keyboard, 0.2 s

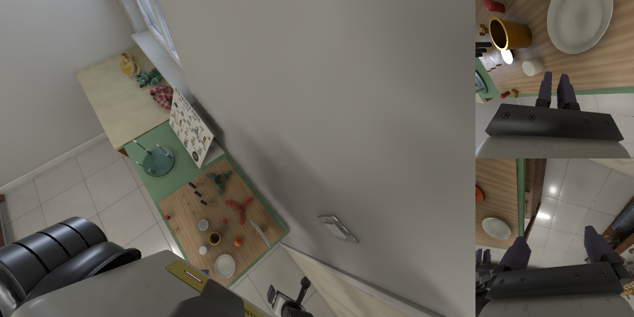R 172 756 -269, 0 100 0, 89 0 -46, 94. L -153 873 -222, 11 85 52, 4 52 -86, 14. Base. Head 27 68. Camera 959, 0 93 38, 100 0 0

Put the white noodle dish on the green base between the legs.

L> d19 f8 s26 i3 e6 j3
